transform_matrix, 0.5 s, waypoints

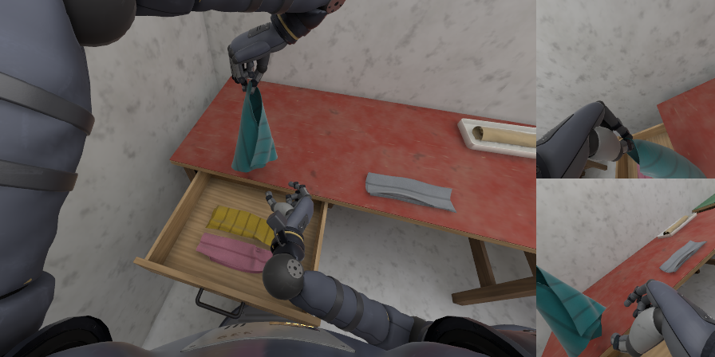R 417 -33 966, 82 43 -38, 46 -89 1, 32, tips 15 14 124, 15 79 125, 7 43 74, -10 40 66, -22 39 60. L 563 46 1158, 1 15 -99, -6 -99 -15, 0, tips 13 -39 125, 17 -51 125, 6 -45 62, -10 -43 56, -22 -42 51. Base. Head 0 54. Camera 123 0 1425, 58 0 -81, 0 -100 0
right matrix: 0.333 0.463 0.821 0.417 0.182 -0.886 0.426 -0.033 0.925 0.007 -0.380 0.966; gripper: 0.032; thumb: 0.015 0.014 0.124; index: 0.015 0.079 0.125; middle: 0.007 0.043 0.074; ring: -0.010 0.040 0.066; little: -0.022 0.039 0.060
left matrix: 0.998 -0.059 0.013 0.563 -0.061 -0.987 0.149 0.046 0.004 -0.149 -0.989 1.158; gripper: 0.000; thumb: 0.013 -0.039 0.125; index: 0.017 -0.051 0.125; middle: 0.006 -0.045 0.062; ring: -0.010 -0.043 0.056; little: -0.022 -0.042 0.051
base: 0.000 0.000 0.000
head: 0.001 0.948

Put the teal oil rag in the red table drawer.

right matrix: 0.358 0.407 0.840 0.412 0.160 -0.913 0.374 -0.017 0.920 0.001 -0.392 0.966; middle: 0.007 0.044 0.074; ring: -0.010 0.041 0.066; little: -0.021 0.040 0.059
left matrix: 0.987 0.161 0.003 0.554 0.161 -0.983 0.084 0.044 0.017 -0.082 -0.996 1.153; thumb: 0.018 -0.068 0.113; index: 0.022 -0.023 0.111; middle: 0.006 -0.044 0.063; little: -0.021 -0.041 0.051
head: -0.001 0.948
